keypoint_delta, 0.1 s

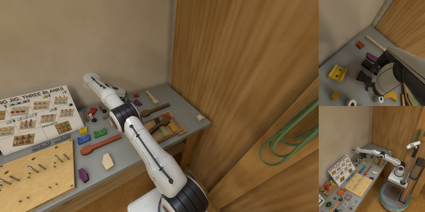R -297 633 745, 2 100 1, 87 -2 49, 21, tips 21 36 177, 21 96 178, 9 62 106, -14 57 94, -31 55 84. Base. Camera 672, 0 66 75, 100 0 0

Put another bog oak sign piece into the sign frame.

R500508501496501497504501501t500500500i500500500m500500500r500500500l500500500 B500500500
